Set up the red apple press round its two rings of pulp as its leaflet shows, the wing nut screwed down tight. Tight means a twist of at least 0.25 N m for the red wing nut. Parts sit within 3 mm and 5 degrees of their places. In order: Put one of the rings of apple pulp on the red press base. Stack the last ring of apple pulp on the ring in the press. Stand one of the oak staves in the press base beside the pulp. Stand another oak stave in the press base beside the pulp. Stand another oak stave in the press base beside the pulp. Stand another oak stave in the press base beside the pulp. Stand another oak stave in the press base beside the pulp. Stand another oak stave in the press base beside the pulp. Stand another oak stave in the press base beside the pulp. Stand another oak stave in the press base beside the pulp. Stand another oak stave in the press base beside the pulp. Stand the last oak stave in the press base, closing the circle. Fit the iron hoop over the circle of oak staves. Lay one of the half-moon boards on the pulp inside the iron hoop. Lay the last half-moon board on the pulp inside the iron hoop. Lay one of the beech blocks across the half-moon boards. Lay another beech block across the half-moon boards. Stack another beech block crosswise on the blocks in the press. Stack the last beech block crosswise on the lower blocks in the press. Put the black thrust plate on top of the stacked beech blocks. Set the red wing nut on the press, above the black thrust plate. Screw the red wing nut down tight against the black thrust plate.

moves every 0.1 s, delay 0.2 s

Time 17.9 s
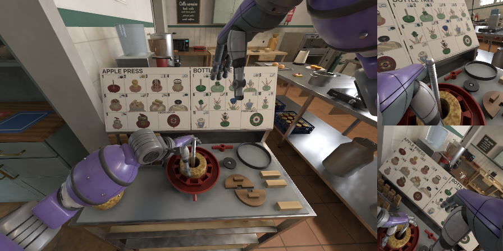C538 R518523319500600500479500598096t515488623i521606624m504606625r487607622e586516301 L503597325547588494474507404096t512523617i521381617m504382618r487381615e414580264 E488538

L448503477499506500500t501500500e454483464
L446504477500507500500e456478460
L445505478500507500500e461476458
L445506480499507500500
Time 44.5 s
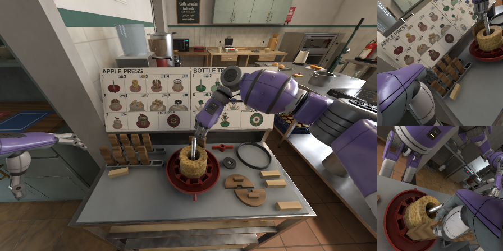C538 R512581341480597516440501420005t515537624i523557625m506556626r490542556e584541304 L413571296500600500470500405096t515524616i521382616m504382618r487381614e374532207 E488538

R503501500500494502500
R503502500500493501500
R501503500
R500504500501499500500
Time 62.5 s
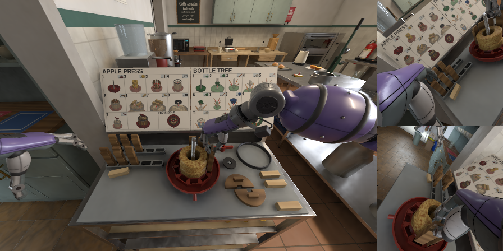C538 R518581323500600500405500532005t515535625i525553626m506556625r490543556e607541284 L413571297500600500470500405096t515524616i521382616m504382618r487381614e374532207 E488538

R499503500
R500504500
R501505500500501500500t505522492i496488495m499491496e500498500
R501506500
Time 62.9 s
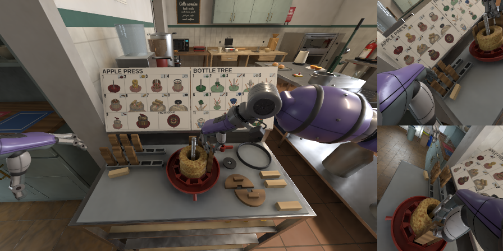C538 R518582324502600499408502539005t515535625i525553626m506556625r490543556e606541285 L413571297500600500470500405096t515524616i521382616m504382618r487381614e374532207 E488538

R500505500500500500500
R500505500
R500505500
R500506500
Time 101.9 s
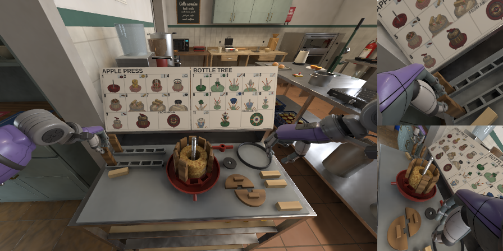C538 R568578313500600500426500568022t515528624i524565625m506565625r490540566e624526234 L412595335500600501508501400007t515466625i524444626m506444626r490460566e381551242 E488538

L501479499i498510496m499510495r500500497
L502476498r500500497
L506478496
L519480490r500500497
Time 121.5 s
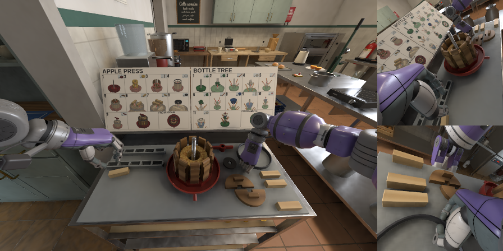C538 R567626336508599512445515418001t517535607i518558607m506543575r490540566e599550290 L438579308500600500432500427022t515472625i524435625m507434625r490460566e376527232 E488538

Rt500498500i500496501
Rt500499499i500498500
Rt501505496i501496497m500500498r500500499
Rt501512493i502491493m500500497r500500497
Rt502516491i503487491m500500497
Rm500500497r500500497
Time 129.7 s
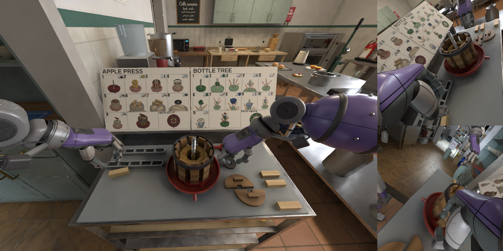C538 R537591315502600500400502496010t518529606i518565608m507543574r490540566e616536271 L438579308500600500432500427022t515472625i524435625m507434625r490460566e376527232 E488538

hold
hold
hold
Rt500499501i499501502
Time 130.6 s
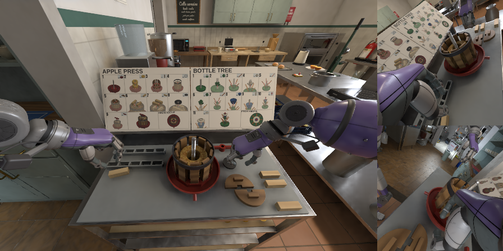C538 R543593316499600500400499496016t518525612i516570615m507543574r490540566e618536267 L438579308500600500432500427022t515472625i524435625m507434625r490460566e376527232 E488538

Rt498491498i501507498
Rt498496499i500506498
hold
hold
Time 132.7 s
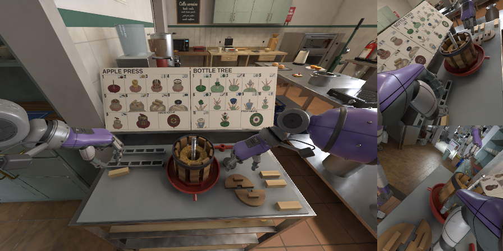C538 R545602316500600500400500496054t515498624i515589625m507543574r490540566e617538268 L438579308500600500432500427022t515472625i524435625m507434625r490460566e376527232 E488538

R503511500t500510500i500495500
Ri500493500m500500499r500500499
Rt500499500i500498500m499500500r500499500
R500500500t500500499i500498500
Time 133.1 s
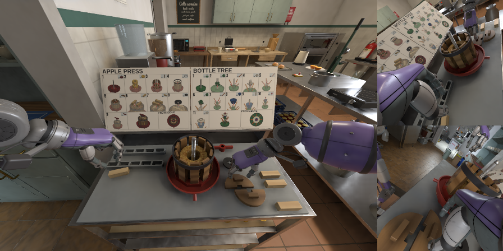C538 R548612316499600500400499496036t515512624i515581625m507543574r490540566e617540268 L438579308500600500432500427022t515472625i524435625m507434625r490460566e376527232 E488538

Rt500501500i500502500m500500501r500500501
hold
R500501500
R500506500500501499500
R500511500e498500504
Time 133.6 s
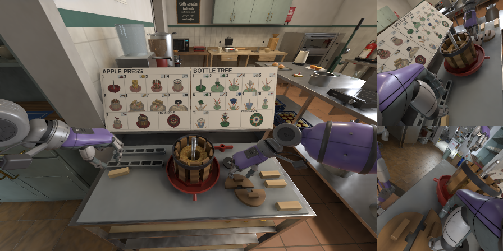C538 R548612316500600500400500496031t515514624i515578625m506543574r490540566e617540268 L438579308500600500432500427022t515472625i524435625m507434625r490460566e376527232 E488538

R500512500
R500510500
R500507499
hold
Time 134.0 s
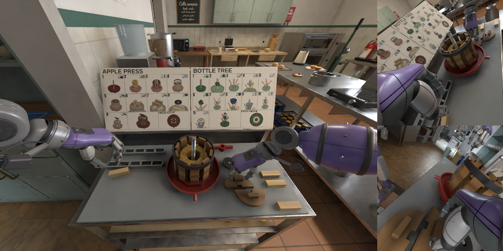C538 R548616317500600500400500497031t515515624i515578625m506543575r490540567e616541269 L438579308500600500432500427022t515472625i524435625m507434625r490460566e376527232 E488538

hold
R501501500t500503500i500497500
R501502500500499500500t500509500i500492500
Rt500512500i500488500
Rt500511500i500488500
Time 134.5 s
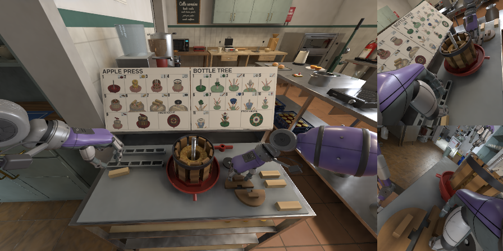C538 R548618316500600500400500497030t515515624i515578625m506543575r490540567e616541270 L438579308500600500432500427022t515472625i524435625m507434625r490460566e376527232 E488538

Rt500503499i500497499m500500499r500500499
R500501500500500500500t501510497i502492497m500500497r500500497
Rt502518495i503484495
Rt501519495i502483495m500500497r500500497 L500500500
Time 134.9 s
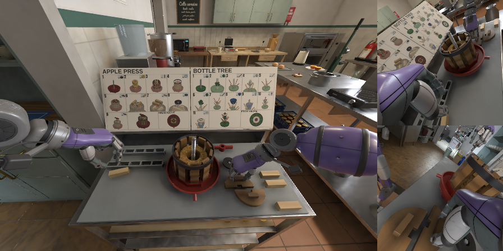C538 R548618316500600500400500496020t515522625i515570626m506543574r490540566e616541270 L438579308500600500432500427022t515472625i524435625m507434625r490460566e376527233 E488538

Rt501520495i502480495m500500497r500500497
R500499500t501520495m500500497r500500497
R500491500m500500497r500500497
R500480502t502521495m500500497r500500497
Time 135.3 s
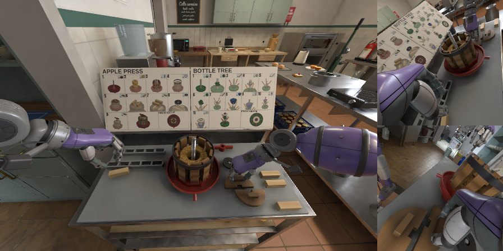C538 R548618316500600500400500496018t515523624i515570625m506543570r490540562e616541270 L438579308500600500432500427022t515472625i524435625m507434625r490460566e376527233 E488538

R501468506
R502459511m500500497r500501497
R500450519
R495446524m500500497
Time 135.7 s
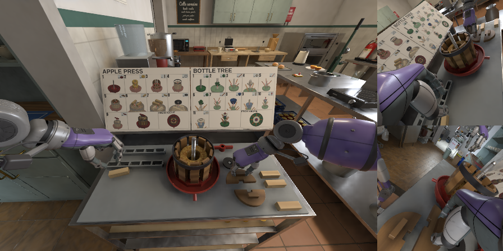C538 R548608318500600500400500496018t515524624i515570625m506543567r490540559e617539269 L438579308500600500432500427022t515472625i524435625m507434625r490460566e376527233 E488538

R486447527m500501498r500501499
R477452528e483492531
R467460527
R458470525m500501499r500501499
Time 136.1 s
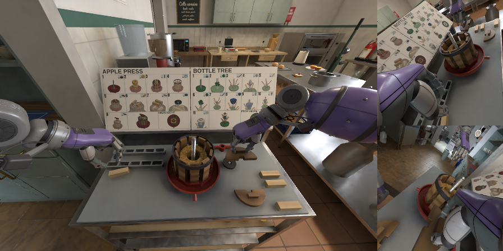C538 R544585329500600500400500496018t515524624i515570625m506544563r490542557e614537274 L438579308500600500432500427022t515472625i524435625m507434625r490460566e376527232 E488538

R449482522
R442492518
R441501509e465498531
R445507501e469498524
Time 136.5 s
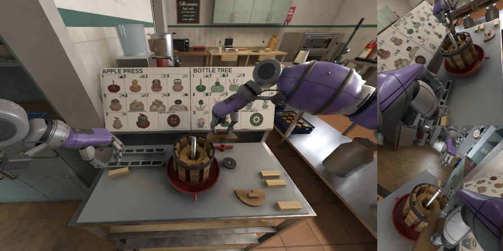C538 R525574339500600499400500496019t515524624i515570625m506545563r490543556e602534290 L438579308500600500432500427022t515472625i524435625m507434625r490460566e376527232 E488538

R458507494
R473506491
R488503493
R497501497
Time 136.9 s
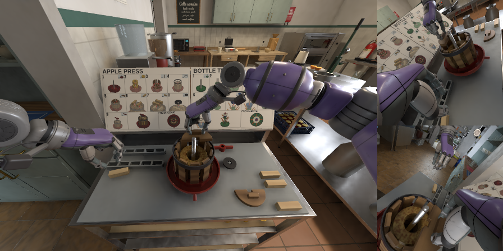C538 R504576339501600500400501496019t515524624i515570625m506545562r490543556e589533301 L438579308500600500432500427022t515472625i524435625m507434625r490460566e376527232 E488538

hold
R500500500
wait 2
R500502495499500501500
R501505491498501501500
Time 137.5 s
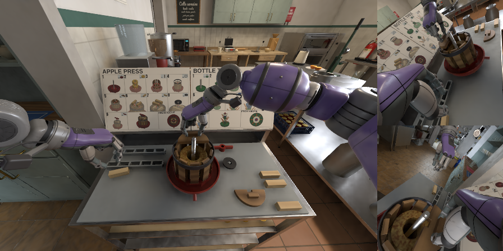C538 R502576337500600500400500496019t515524624i515570625m506545562r490543556e588534302 L438579308500600500432500427022t515472625i524435625m507434625r490460566e376527232 E488538

R501511493
R500517497
R500521499
R500520500
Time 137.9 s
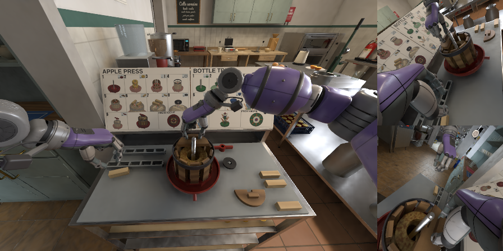C538 R502578335499600498400499497019t515524624i515570625m506545562r490543556e589535301 L438579308500600500432500427022t515472625i524435625m507434625r490460566e376527232 E488538

R500515500
R500510500
R500506500
hold
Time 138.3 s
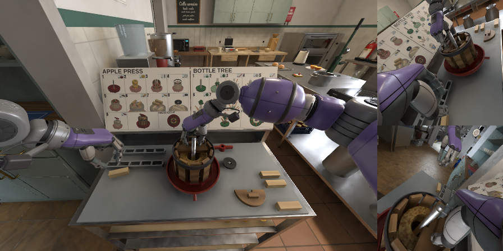C538 R502587335499600498400499497019t515524624i515570625m506545562r490543556e589539301 L438579308500600500432500427022t515472625i524435625m507434625r490460566e376527232 E488538

R500501500
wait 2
R500500500t501510498i501490498
Rt501500500i500499500
Rt500499500i500501500
Rt500499500i500502500
Rt500498500i500502500
R500499500t500498500i500502500e500496501
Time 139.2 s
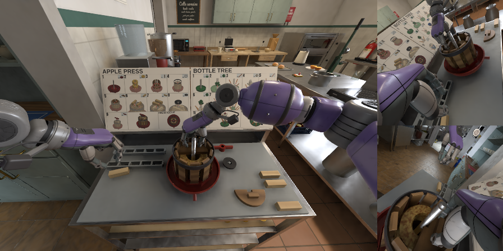C538 R502588335499600498400499497022t515522624i515572625m506545562r490543556e589540301 L438579308500600500432500427022t515472625i524435625m507434625r490460566e376527232 E488538

R500492500t500493500i500506500m500499504r500499504
R502484501i500505500m500498507r500499505
R508481502t500496500m500499508r500499506
R517483502m500499507r500499505
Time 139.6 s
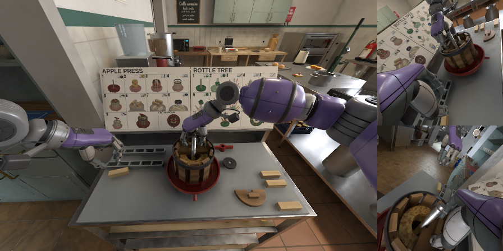C538 R502586334499600498400499497028t515518624i515576625m506544564r490542557e589538301 L438579308500600500432500427022t515472625i524435625m507434625r490460566e376527232 E488538

R532487501m500500505r500499505
R545491499r500499504
R553499493e533497470
R555507485501500500500m500500501
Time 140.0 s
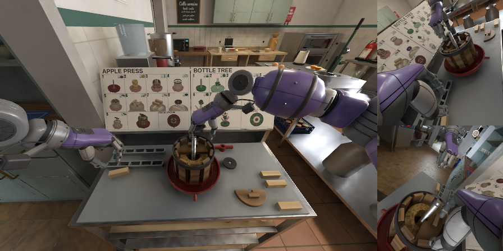C538 R510579335499600498400499497030t515515624i515578625m506543572r490541563e594536297 L438579308500600500432500427022t515472625i524435625m507434625r490460566e376527232 E488538

R550514477502500500500
R542520471503500500500
R536525465505500500500
R531530461508500499500
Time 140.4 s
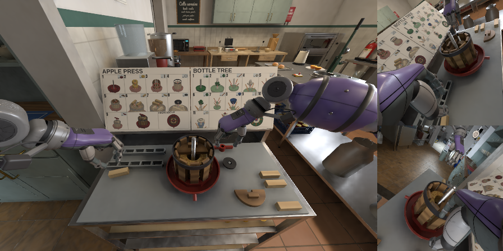C538 R535583328499600501400499497031t515515624i515578625m506543574r490540566e609536282 L438579308500600500432500427022t515472625i524435625m507434625r490460566e376527232 E488538

R527534460511500499500
R524538460513501500500
R521540463516501500500
R519538468518501500500e506489456
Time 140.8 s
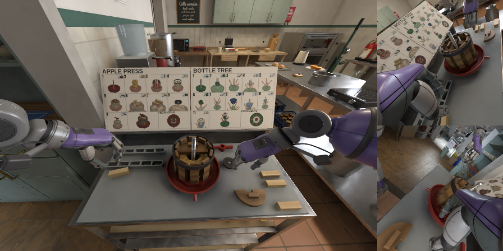C538 R548597312499599515400500497030t515515624i515578625m506543574r490541566e621534259 L438579308500600500432500427022t515472625i524435625m507434625r490460566e376527232 E488538

R515529477516500500500e503493467
R510518486512500500500
R506510493506500500500
R502504498
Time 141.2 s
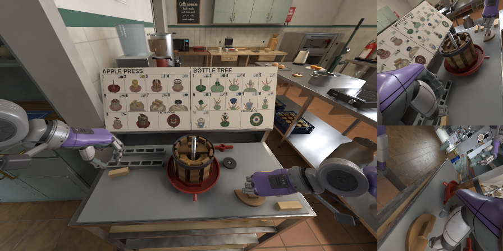C538 R556611301499592538400500498031t515515624i515578625m506543574r490541566e624529240 L438579308500600500432500427022t515472625i524435625m507434625r490460566e376527232 E488538

hold
R500500501500500500500
R500500500
hold
R500501500
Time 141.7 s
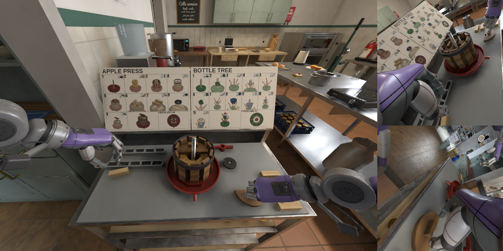C538 R557612300499591542400500499031t515515624i515578625m506543574r490541566e624528238 L438579308500600500432500427022t515472625i524435625m507434625r490460566e376527232 E488538

R500506501
R500512501501499500500
R500513500
R500511499
R500507499
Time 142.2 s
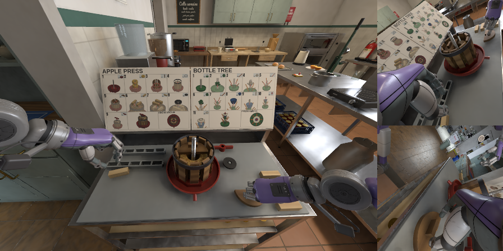C538 R557615300499591542400500498031t515515624i515578625m506543574r490541566e624529240 L438579308500600500432500427022t515472625i524435625m507434625r490460566e376527232 E488538

hold
hold
R500500501t500503500i500497500
R500501501t500509500i500491500
R500501501499501500500t500512500i500488500
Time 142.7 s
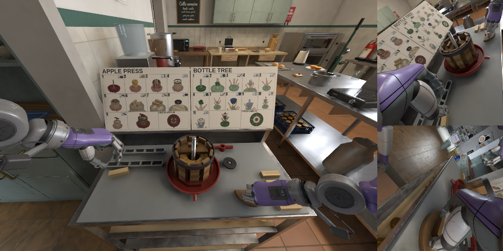C538 R556618300499591543400500498030t515515624i515578625m506543574r490541566e624530242 L438579308500600500432500427022t515472625i524435625m507434625r490460566e376527232 E488538

Rt500512500i500489500
Rt501503499i501496499
Rt502510497i502489497m500500497r500500498
Rt502518495i503481494r500500497
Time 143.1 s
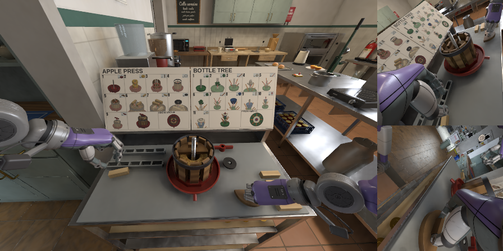C538 R557618300499591542400500499020t514522625i514570626m507543574r490541566e624530242 L438579308500600500432500427022t515472625i524435625m507434625r490460566e376527232 E488538

Ri503483495m500500497
Rt502519495i503482494m500500497r500500497
R501499500i503482495m500500497r500500497
R501490500t502522494i502480494m500500497
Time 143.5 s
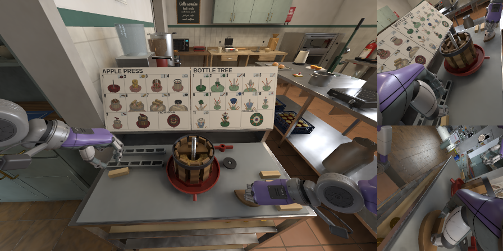C538 R556618300499591542400500499019t514522624i515569625m507543571r490541563e624530242 L438579308500600500432500427022t515472625i524435625m507434625r490460566e376527232 E488538

R500478502t502518496i502483496m500500497r500500497
R498465509t501511498i501489498m500500497
R496455518t501509498i501491498m500500497r500501497
R490451525500499500500m500500497
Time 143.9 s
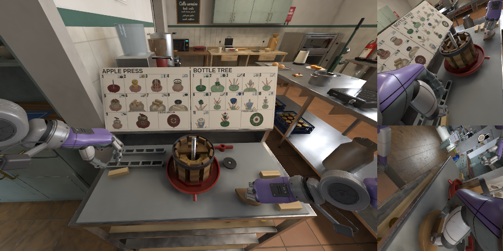C538 R557613300499591542400500499018t515523624i515569625m507543568r490541560e624528239 L438579308500600500432500427022t515472625i524435625m507434625r490460566e376527232 E488538

R483450528t501512498i501488497r500501498
R475452526t500510498i501491498m500501498r500501498
R468453523
R461457518t501511498i502490498m500501499r500501499
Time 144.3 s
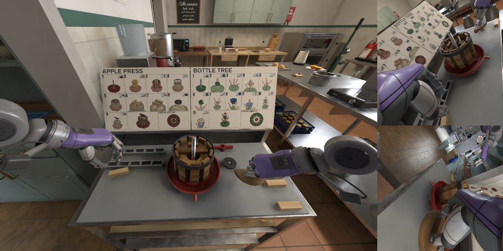C538 R552593310499591542400500498019t515522624i515569625m507543564r490542557e624528241 L438579308500600500432500427022t515472625i524435625m507434625r490460566e376527232 E488538

R456460513t501510498
R451464508
R448469504e477501556
R446476499t501512498i501488498e470497556
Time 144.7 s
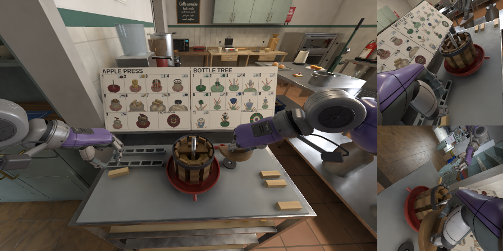C538 R536573318499591542400500498020t515522624i516570625m507545563r490543555e621532259 L438579308500600500432500427022t515472625i524435625m507434625r490460566e376527232 E488538

R446483496t501510498i501491498e466496553
R456496495500499501500e470498539
R467506496i501490498
R480519498t501512498i501488497
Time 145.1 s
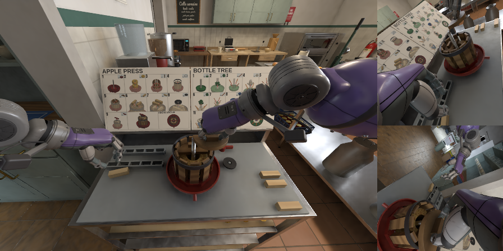C538 R513563318499591542400500498020t515522624i516570626m507545563r490543555e608532284 L438579308500600500432500427022t515472625i524435625m507434625r490460566e376527232 E488538

R489528500t501510498i501490498
R497527501t501511498i501489498
R501522502t501513497i501487497
R502514502t501511498i501489497
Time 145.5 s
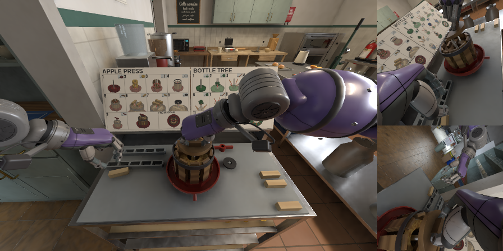C538 R503570317499591541400500497020t515523624i515570625m507545563r490543555e600535292 L438579308500600500432500427022t515472625i524435625m507434625r490460566e376527232 E488538

Rt500509499i501490498
hold
Rt500510498i501491498
hold
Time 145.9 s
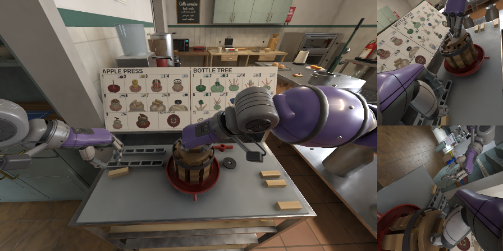C538 R503576318498591542400500497020t515522624i515569625m507545563r490543555e601538291 L438579308500600500432500427022t515472625i524435625m507434625r490460566e376527232 E488538

hold
R500502504502500500500
R499505507503500500500
R499512505
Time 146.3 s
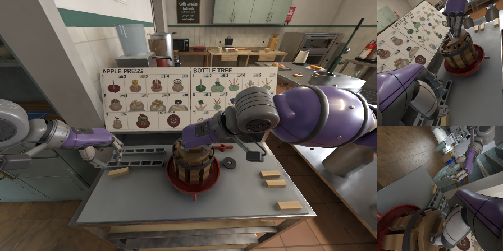C538 R503576318498591542400500497020t515522624i515570625m507545563r490543555e601538291 L438579308500600500432500427022t515472625i524435625m507434625r490460566e376527232 E488538

R499517502501500500500
R500519500
R500519499
R500515500
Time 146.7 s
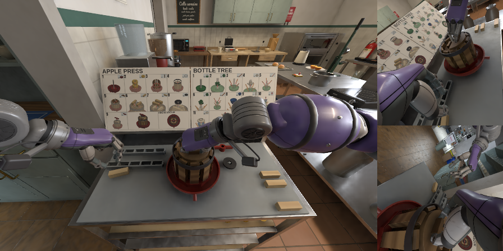C538 R503582320498590544400500497020t515522624i515570625m507545563r490543555e601540291 L438579308500600500432500427022t515472625i524435625m507434625r490460566e376527232 E488538

R500510500
R500505500
R500502500
R500501500
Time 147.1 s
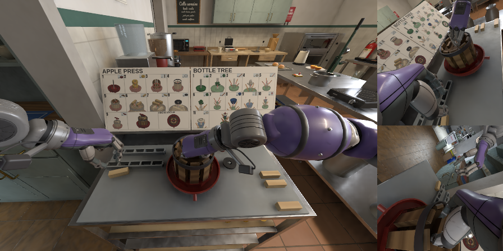C538 R503588320498590544400500497020t515522624i515570625m507545563r490543555e601543291 L438579308500600500432500427022t515472625i524435625m507434625r490460566e376527232 E488538

hold
hold
R500499500t500507499i501493499
Rt500502500i500497500
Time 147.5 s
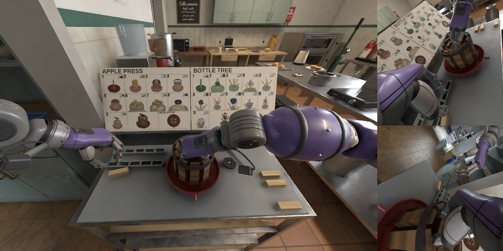C538 R503588320498590544400500497020t514522624i515570625m507545563r490543555e601544291 L438579308500600500432500427022t515472625i524435625m507434625r490460566e376527232 E488538

Rt500499500i500501500
Rt500499500i500501500
Rt500498500i500502500
R500498500t500498500i500502500
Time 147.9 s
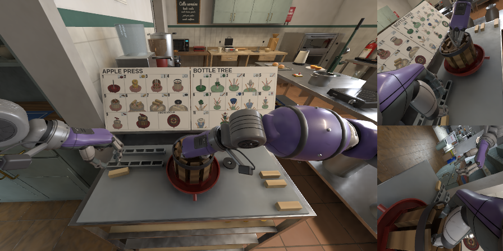C538 R503588320498590544400500497021t514521625i514570626m507545563r490543555e601544291 L438579308500600500432500427022t515472625i524435625m507434625r490460566e376527232 E488538

R500492500t500495500i500506500m500500502r500499502
R502485499500499500500t500496500m500499506r500499505
R511483496498495499500r500499505
R522484493495490499500t501499500m500500506r500499505
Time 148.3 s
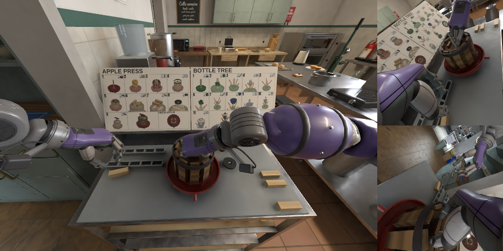C538 R503585320498590544400500497027t514518624i515575626m507545564r490542556e601543291 L438579308500600500432500427022t515472625i524435625m507434625r490460566e376527232 E488538

R535490489492482498500t501500500m500500506r500499505
R547496486489475497500r500499505
R552505486487470496500
R554514487486465494500
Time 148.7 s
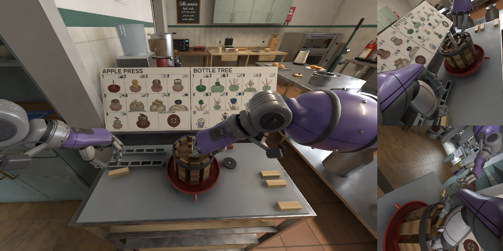C538 R514580316493593536403502476030t515516624i515578626m507544572r490541563e608538283 L438579308500600500432500427022t515472625i524435625m507434625r490460566e376527232 E488538

R553523487486462491500m500500501
R551530488486461489500e493505511
R549534487488461487500
R547535486491462485500
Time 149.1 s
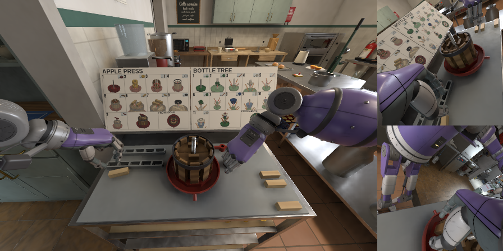C538 R537588309490599512428501430029t515516624i515578626m507544574r490540566e613538276 L438579308500600500432500427022t515472625i524435625m507434625r490460566e376527232 E488538

R546535483493464484500
R548534481495466484500
R548531479497472487500
R546527478498478490500
